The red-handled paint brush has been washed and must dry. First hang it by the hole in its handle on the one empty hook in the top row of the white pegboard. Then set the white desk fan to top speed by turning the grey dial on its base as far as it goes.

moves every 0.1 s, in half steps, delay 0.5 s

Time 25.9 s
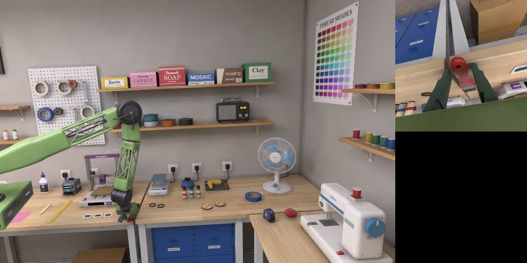C511 R387701591497586552400500494043e406533568

hold
R499482496
R500460494
R501434491501500502500
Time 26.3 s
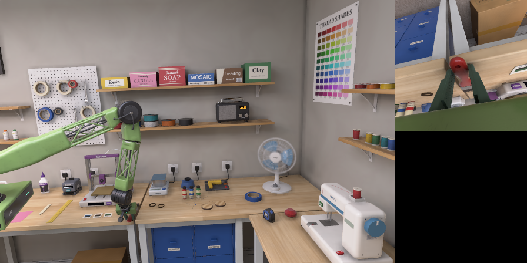C511 R387701591497586552400500494030e406533568

R501420491
R503414490503498501500
R504414492504496499500
R506412494508494497500
R507408495511492496500
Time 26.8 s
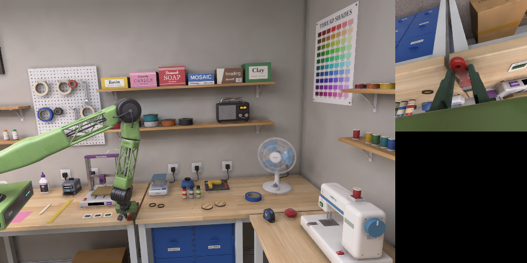C511 R387697590497586551400500494030e405529566

R512400498513490495500
R513396500517486494500
R513394502518482491500
R515394501520480491500
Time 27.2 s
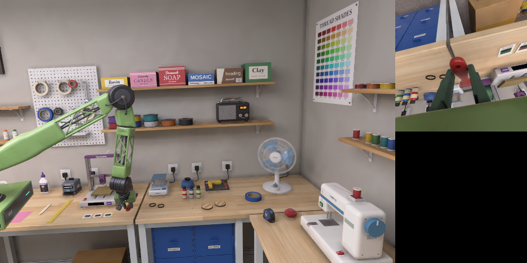C511 R388677588496585553400500492030e398506557

R515394501519478489500
R516394503519478489500
R518394502519476487500
R517396500519474487500
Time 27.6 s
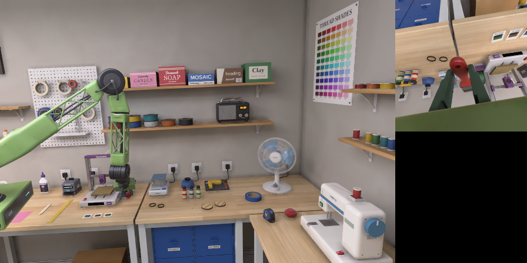C511 R390658587495580560401505485030e392491549

R515396499516474486500
R515396499514474485500
R515396499511472483500
R516398498511470483500
